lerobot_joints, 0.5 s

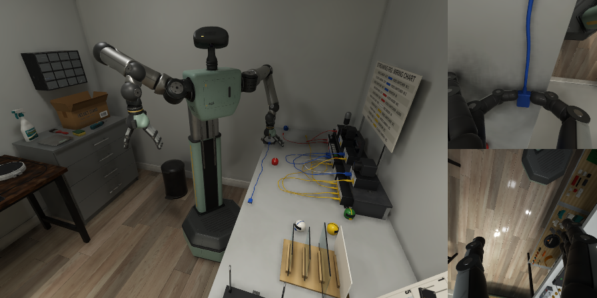R joints 32 129 -26 136 -72 30 56, 268 -469 346, 0 0 -100, 42 91 0, 126, tips 0 -75 145, 23 74 147, 0 74 147, -23 74 147. L joints 77 125 -142 128 -33 -34 118, 38 486 0, -6 12 -99, -73 -68 -4, 16, tips 0 20 128, 23 -102 130, 0 -13 130, -23 -102 130. Torso joints 798. Base. Camera 1191 -570 764, -77 43 -46, 49 87 -2
{"right_j1.pos": 31.7, "right_j2.pos": 129.3, "right_j3.pos": -26.4, "right_j4.pos": 136.1, "right_j5.pos": -72.3, "right_j6.pos": 30.3, "right_j7.pos": 56.1, "right_grip.pos": 100, "right_thumb_x.pos": 0.0, "right_thumb_y.pos": -75.3, "right_thumb_z.pos": 145.1, "right_index_x.pos": 23.0, "right_index_y.pos": 73.7, "right_index_z.pos": 146.7, "right_middle_x.pos": 0.0, "right_middle_y.pos": 73.7, "right_middle_z.pos": 146.7, "right_ring_x.pos": -23.0, "right_ring_y.pos": 73.7, "right_ring_z.pos": 146.7, "left_j1.pos": 77.5, "left_j2.pos": 125.4, "left_j3.pos": -142.0, "left_j4.pos": 128.4, "left_j5.pos": -32.7, "left_j6.pos": -34.1, "left_j7.pos": 118.2, "left_grip.pos": 13, "left_thumb_x.pos": 0.0, "left_thumb_y.pos": 20.2, "left_thumb_z.pos": 127.5, "left_index_x.pos": 23.0, "left_index_y.pos": -102.0, "left_index_z.pos": 129.8, "left_middle_x.pos": 0.0, "left_middle_y.pos": -13.4, "left_middle_z.pos": 129.7, "left_ring_x.pos": -23.0, "left_ring_y.pos": -101.7, "left_ring_z.pos": 130.0, "t1.pos": 797.9, "forward.pos": 0.0, "left.pos": 0.0, "turn_left.pos": 0.0}

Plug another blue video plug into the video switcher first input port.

{"right_j1.pos": 31.7, "right_j2.pos": 129.3, "right_j3.pos": -26.5, "right_j4.pos": 136.0, "right_j5.pos": -72.3, "right_j6.pos": 30.3, "right_j7.pos": 56.1, "right_grip.pos": 100, "right_thumb_x.pos": 0.0, "right_thumb_y.pos": -75.3, "right_thumb_z.pos": 145.1, "right_index_x.pos": 23.0, "right_index_y.pos": 73.6, "right_index_z.pos": 146.8, "right_middle_x.pos": 0.0, "right_middle_y.pos": 73.6, "right_middle_z.pos": 146.8, "right_ring_x.pos": -23.0, "right_ring_y.pos": 73.6, "right_ring_z.pos": 146.8, "left_j1.pos": 76.2, "left_j2.pos": 126.2, "left_j3.pos": -140.1, "left_j4.pos": 129.6, "left_j5.pos": -33.6, "left_j6.pos": -34.1, "left_j7.pos": 118.6, "left_grip.pos": 0, "left_thumb_x.pos": 0.0, "left_thumb_y.pos": -2.3, "left_thumb_z.pos": 114.2, "left_index_x.pos": 23.0, "left_index_y.pos": -92.6, "left_index_z.pos": 137.6, "left_middle_x.pos": 0.0, "left_middle_y.pos": 18.6, "left_middle_z.pos": 103.4, "left_ring_x.pos": -23.0, "left_ring_y.pos": -89.2, "left_ring_z.pos": 139.6, "t1.pos": 797.9, "forward.pos": 0.0, "left.pos": 0.0, "turn_left.pos": 0.0}
